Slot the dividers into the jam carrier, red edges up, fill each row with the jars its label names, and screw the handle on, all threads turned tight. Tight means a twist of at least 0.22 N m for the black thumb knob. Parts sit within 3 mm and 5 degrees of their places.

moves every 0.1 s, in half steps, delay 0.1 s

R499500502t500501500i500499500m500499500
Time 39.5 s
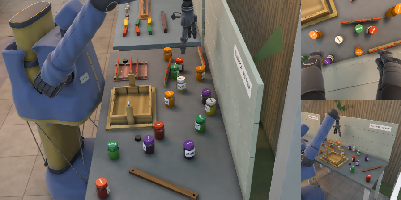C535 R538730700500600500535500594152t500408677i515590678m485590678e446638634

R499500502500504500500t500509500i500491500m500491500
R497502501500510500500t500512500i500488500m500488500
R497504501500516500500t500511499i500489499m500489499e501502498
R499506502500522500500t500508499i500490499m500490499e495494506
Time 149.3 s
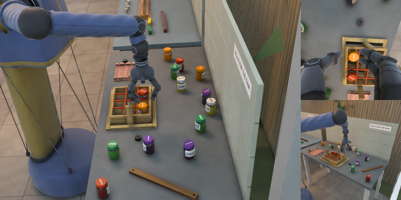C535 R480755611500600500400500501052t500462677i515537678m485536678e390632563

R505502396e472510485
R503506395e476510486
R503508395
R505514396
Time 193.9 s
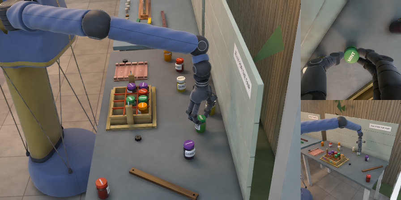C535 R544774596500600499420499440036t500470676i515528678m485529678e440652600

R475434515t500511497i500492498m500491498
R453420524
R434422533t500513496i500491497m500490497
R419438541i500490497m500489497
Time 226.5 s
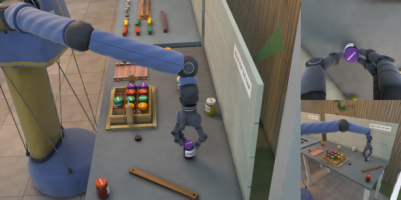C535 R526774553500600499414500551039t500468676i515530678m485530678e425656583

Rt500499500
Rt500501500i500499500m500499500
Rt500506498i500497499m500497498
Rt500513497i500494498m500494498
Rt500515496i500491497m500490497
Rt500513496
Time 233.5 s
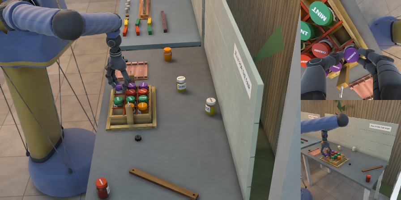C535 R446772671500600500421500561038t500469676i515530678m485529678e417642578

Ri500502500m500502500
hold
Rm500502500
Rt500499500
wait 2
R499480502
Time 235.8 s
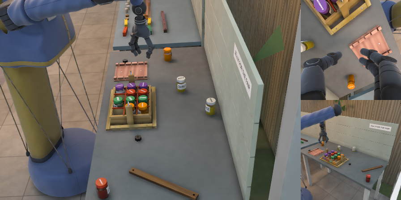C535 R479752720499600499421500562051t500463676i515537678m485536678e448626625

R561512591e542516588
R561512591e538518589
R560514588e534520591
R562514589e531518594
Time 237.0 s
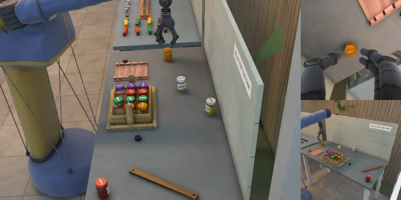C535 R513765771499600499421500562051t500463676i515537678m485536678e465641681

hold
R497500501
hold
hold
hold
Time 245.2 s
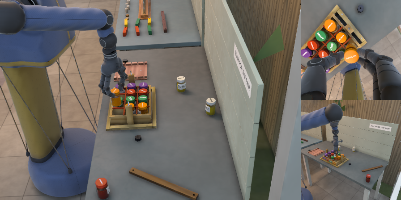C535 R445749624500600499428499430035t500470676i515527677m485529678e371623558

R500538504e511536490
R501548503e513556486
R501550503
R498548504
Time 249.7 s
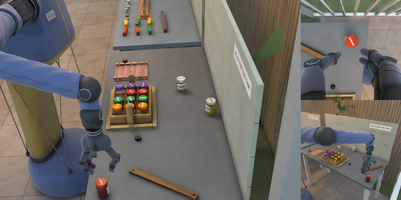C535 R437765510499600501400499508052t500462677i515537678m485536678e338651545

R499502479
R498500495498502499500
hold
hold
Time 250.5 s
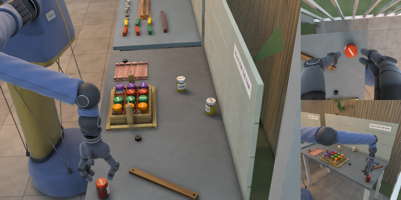C535 R436767504499600500401499513052t500462677i515537678m485536678e340652545

R497530501t500504500i500496500m500496500
R497522501t500505500m500495500
R499512502t500505500i500496500
R498506504t500501500i500500501m500500501
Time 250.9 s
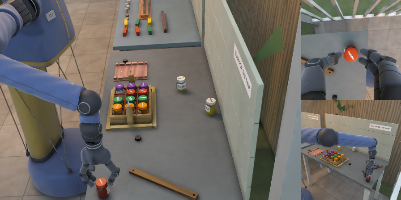C535 R436773503499600500401499513046t500465677i515534678m485533678e341654545

Rt500504499i500497500m500497500
Rt500509498i500493499m500493499
Rt500509498i500492498m500492498
Rt500511497i500492498m500491497
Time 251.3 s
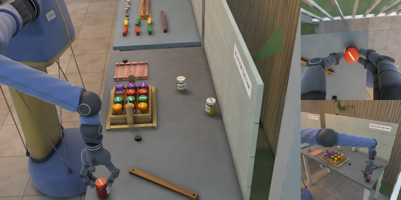C535 R436774503499600500401499513038t500470676i515530678m485531678e341655544

Rt500512497i500491498m500490497
Rt500513497i500490498m500489498
hold
Rt500512496m500489497
hold
R499494502
R497478505
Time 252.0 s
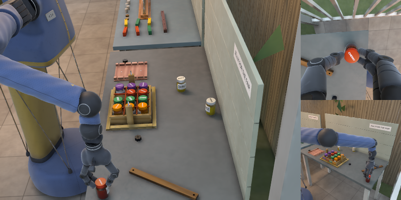C535 R436774503499600500401499513035t500471676i515529678m485529678e341655544

R499460513500502500500
R502442534500504500500
R505430560500506500500
R507436583500508500500
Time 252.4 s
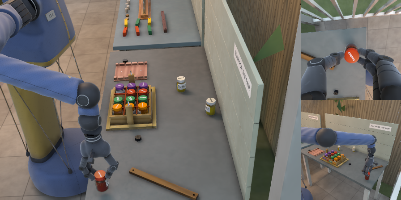C535 R437765508500600499401500515035t500471676i515529678m485529678e338653544

R508452595500508500500
R508464601502506501500
R506470605502506501500e493492501
R507476607502508501500e499488502
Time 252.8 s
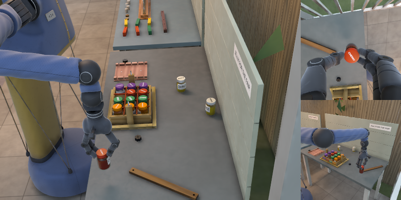C535 R438755529500600499402500521035t500471676i515529678m485529678e333652544

R509480608502508501500e508490502
R509486608502508501500e513492501
R508488610502508501500e517492501
R508488610504506502500e522490501
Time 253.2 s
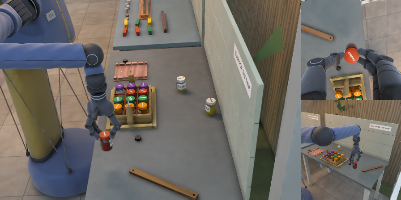C535 R439752551500600498404500527035t500471676i515529678m485529678e333650545

R509488608504506500500e525488503
R509490608503508499500e527486504
R508490610502508501500e531482504
R508490610502506501500e541482506
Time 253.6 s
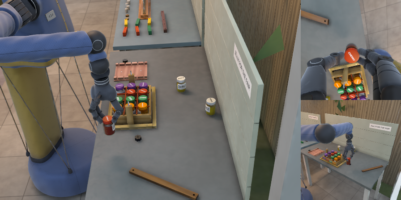C535 R441749575500600499405500532035t500471676i515529678m485529678e338647545

R508490610502506501500e546484506
R508490610502508501500e549478508
R508490610502508501500e557456516
R508490610503506499500e557450520
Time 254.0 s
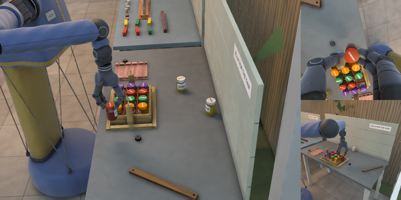C535 R442748598500600498407500537035t500471676i515529678m485529678e349642547

R505490611504506502500e563462521
R506492609504508502500e569470523
R508492610502508501500e574472526
R508492610503508499500e578474532
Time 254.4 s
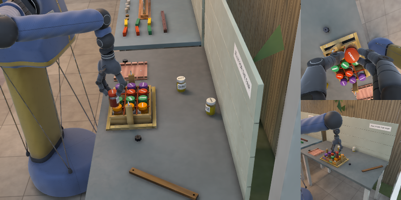C535 R443746621500600499409500542035t500471676i515529678m485529678e363633553

R508494610503506499500e580476536
R508498610502506501500e586480538
R508504605502508501500e587484541
R507510588e572490536
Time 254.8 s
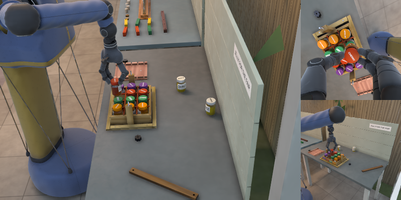C535 R445745644500600498412501547035t500471676i515529678m485529678e382627561

R502514565502504501500e554500526
R500514538e530508512
R499512515e509508500
hold
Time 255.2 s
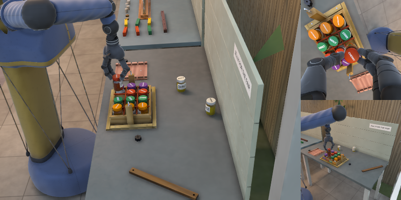C535 R446748656500600499413500550035t500471676i515529678m485529678e395625569

hold
hold
hold
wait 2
R499518502500502500500
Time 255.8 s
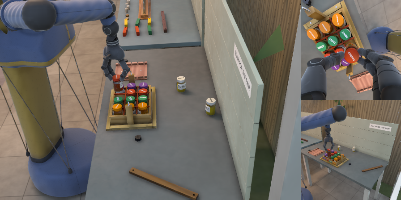C535 R446749656500600499413500550035t500471676i515529678m485529678e395626568

R501540503
R501550503
R498550504e517530501
R496548503e513526500
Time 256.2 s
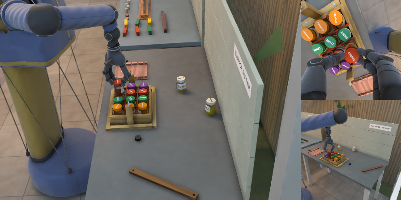C535 R446758656499600499414500550035t500471676i515529678m485529678e398631568

R496546503e513528500
R499546502
R499544502
R499532502
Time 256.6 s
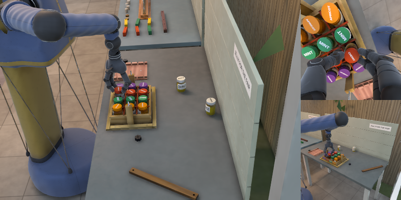C535 R446769656499600499414500550035t500471676i515529678m485529678e402637569

R498518504t500510497i500493498m500492498
R498506504t500503499i500498499m500497499
Rt500499500i500501500m500501500
Rt500498500i500502500m500502500
Rt500498500i500503500m500502500
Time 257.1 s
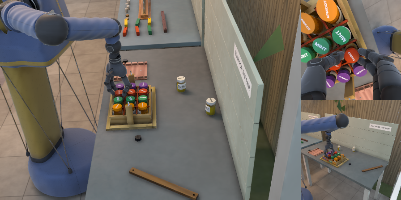C535 R446772656500600499414500550038t500469676i515530678m485531678e403641569

Ri500502500m500502500
Rt500499500
Rt500499500
Rt500499500
Rt500499500
Rt500499500
R499496502
R499480502
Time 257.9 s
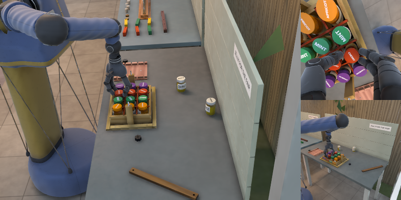C535 R446772656500600500414500550043t500467676i515532678m485533678e403641568

R499460502500498500500t500503500i500497500m500496500
R501434494500490500500i500498500m500497500e471456495
R506416483500480500500i500497500m500497500e459444494
R516416461500476500500t500503499i500497499m500497499e443452484
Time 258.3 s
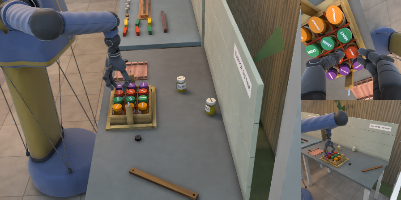C535 R446761654500600500411500545039t500469676i515530678m485530678e400635568

R525428437500474500500t500508498i500493498m500493498e435468478
R530446417500472500500t500501500i500499500m500498500e434480476
R535466408500472500500t500497501i500502501m500502501
R537484403497472501500
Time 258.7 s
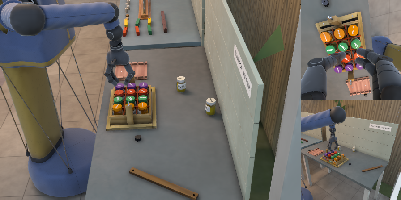C535 R452747639500600501404500526031t500473675i515526677m485526677e386627563

R538496401497472501500
R538502401498474499500e467510485
R536508400498474499500e475508488
R536512400496472498500e483512490
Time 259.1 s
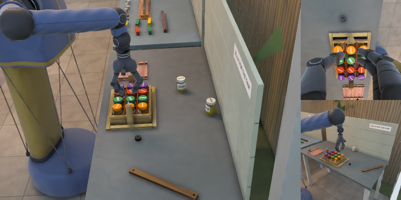C535 R461747617499600501400499506037t500470676i515529678m485529678e377629558

R538516401496472498500e490510493
R538518401498472499500e494510495
R538518401498474499500e499508497
R538518401496474498500
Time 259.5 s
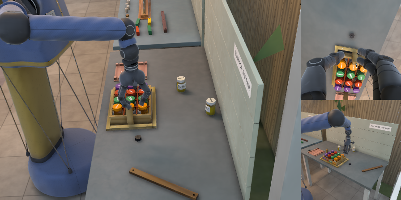C535 R470750595499600501401499484037t500469676i515529678m485529678e374631557

R537516403496472498500
R537516403497472496500
R538518401497472496500
R538518401496472498500
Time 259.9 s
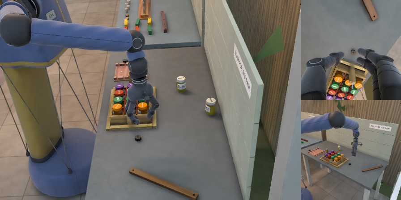C535 R479754572499600501407500464037t500469676i515529678m485529678e376633557

R538518401496474498500e535526505
R538518401498474499500e539528507
R538520401498472499500
R539520403496472498500
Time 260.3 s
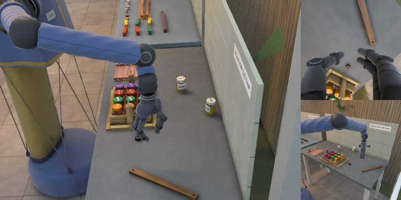C535 R488758550499600501416500445037t500469676i515529678m485529678e383638558

R537522403496472498500e554540517
R537524403496472498500e565548522
R537530403496474498500
R538534405496474498500
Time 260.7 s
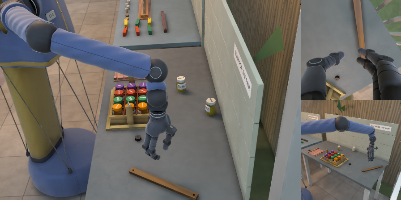C535 R496763528499600501430500429037t500469676i515529678m485529678e396645563

R533542412496474500500
R527548433496476500500
R520546458496482498500
R509534480496488498500
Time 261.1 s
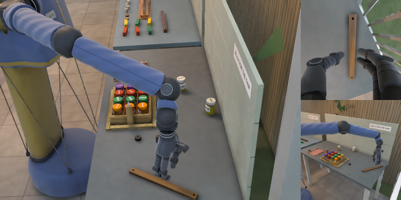C535 R503772511499600501444500417037t500469676i515529678m485529678e414656574

R502522496
hold
hold
hold
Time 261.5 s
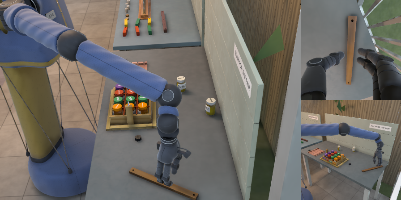C535 R504776509499600500447500415037t500469676i515529678m485529678e418661576

R499500502
hold
R496500505
R489506510
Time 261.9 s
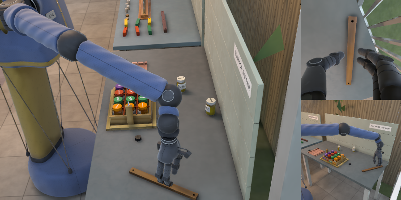C535 R504776509500600500447499415037t500469676i515529678m485529678e418662576

R480512515
R474518519
R472520522
R472524522
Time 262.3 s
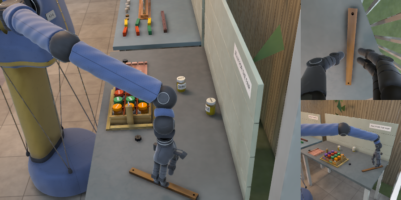C535 R500780512499600499447499415037t500469676i515529678m485529678e412660571

R475526519500498500500e472518480
R483530512e485530489
R493532506t500503500i500496500m500496500
R498526504t500504500
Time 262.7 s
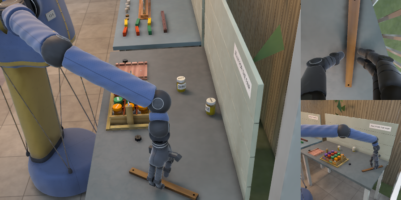C535 R496787515499600499448499415037t500470676i515529678m485529678e405662566

R498516504
R497506501t500502499m500497499
Rt500507498i500495498m500494498
Rt500512497i500492498m500490498
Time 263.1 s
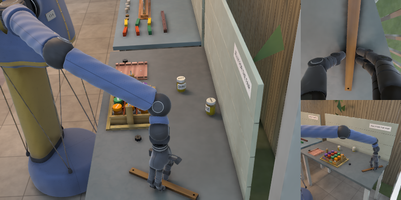C535 R496789514499600499448499415029t500473676i515525677m485525677e406664567

R498504504i500492498m500492498
Rt500509497m500493498
Rt500510497i500493498m500492498
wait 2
R498484504500502500500
R497462505500506500500
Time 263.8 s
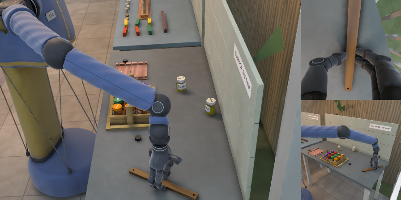C535 R496790515500600499448499415023t500477675i515522677m485522677e405664566

R497428512500510500500
R494408522500516500500
R490400540500518500500
R487408556500518500500
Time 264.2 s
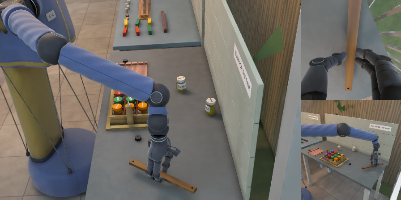C535 R495777517500600499441499419022t500477675i515522677m485522677e401656564

R483420569500520500500
R481430582502520501500
R480442590502518501500
R477454595502518501500
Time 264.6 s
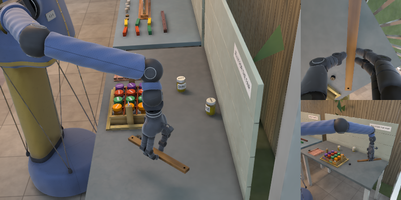C535 R491759531501600499430500429022t500477675i515522677m485522677e389646559

R475464601502520501500
R475472605502520501500e473486492
R475478605504518502500e480486495
R475482605504518502500e487478500
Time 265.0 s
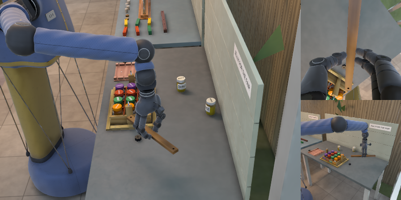C535 R486751552501600498420500440022t500477675i515522677m485522677e379642556

R475486605502520501500e489470504
R474486607502520501500e492478503
R474486607502518501500
R474488607504518502500
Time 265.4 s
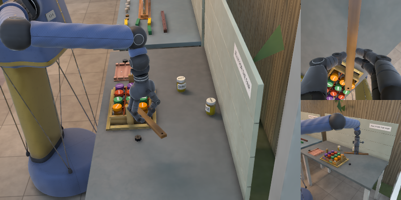C535 R480748574501600498412500452022t500477675i515522677m485522677e376636556

R474488607504520502500e509494504
R474488607502520501500e516470514
R474488607502520501500e520464518
R474490607502518501500e522480515
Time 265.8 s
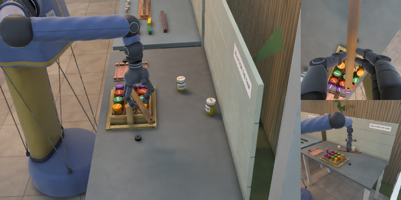C535 R474745597501600499406500465022t500477675i515522677m485522677e377633557

R474492607502518501500e526488515
R474494607502520501500e532488517
R474494607502520501500
R474498607502518501500
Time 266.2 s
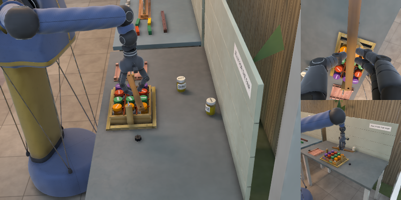C535 R468744619501600498402501479022t500477675i515522677m485522677e382628561

R475508605501518503500
R476516602503518504500e552500525
R480526579504516502500e542506520
R487532551502512501500
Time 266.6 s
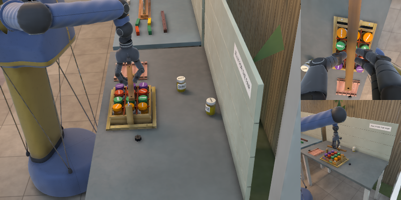C535 R462745641500600498400500493022t500477675i515522677m485522677e393627566

R493528525502508501500
R498518510
hold
R499500502
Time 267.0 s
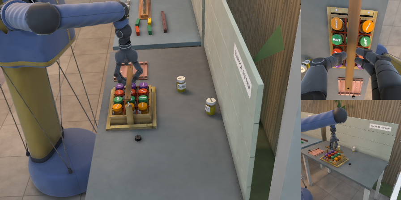C535 R460751648500600499400500500022t500477675i515522677m485522677e398630568

hold
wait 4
R499500502
R499504502i500492498m500491497
R499506502
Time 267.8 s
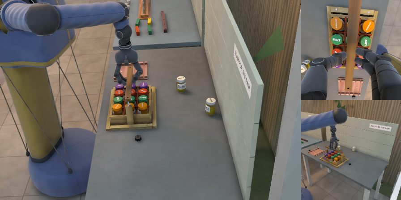C535 R461751648500600500400500500022t500477675i515522677m485522677e398630568

R499508502
R498508504
R496504505
R498502504
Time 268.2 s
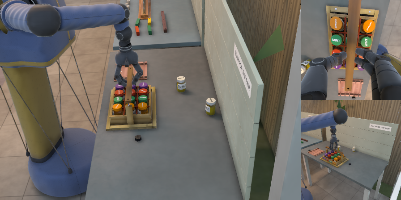C535 R461753648499600500400499500022t500477675i515522677m485522677e398632568

R504502502
R504504502
R497504501
R497504501
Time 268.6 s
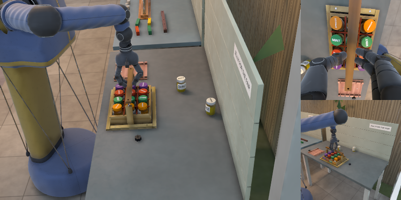C535 R461754648499600500400499500022t500477675i515522677m485522677e399632568

R496506503
R498504504
hold
hold
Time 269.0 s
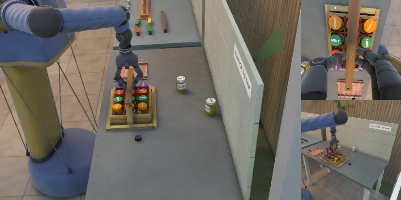C535 R461755648499600500400499500022t500477675i515522677m485522677e399633568

hold
R499506502
R498514504
R498514504
R499510502
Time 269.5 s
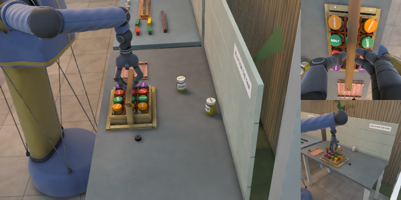C535 R461757648499600500400499500022t500477675i515522677m485522677e399634568

R499508502
R497506501
R496504503
R498500504
